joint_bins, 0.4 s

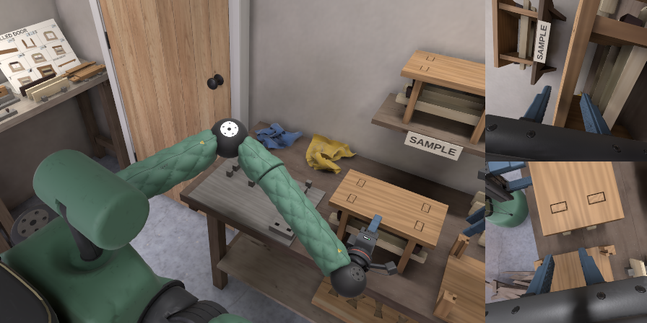R joints -35 106 43 86 124 -94 -81, 699 -660 251, 0 38 -93, 100 0 0, 40. L joints 104 -21 -107 93 20 -108 23, 641 -445 171, 100 0 1, 1 1 -100, 48. Torso joints 500. Base. Camera -152 -512 989, 64 42 -64, 55 -84 0

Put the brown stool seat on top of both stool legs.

128 128 128 128 128 128 128 92 140 134 135 158 140 107 135 111 127 128 128 128
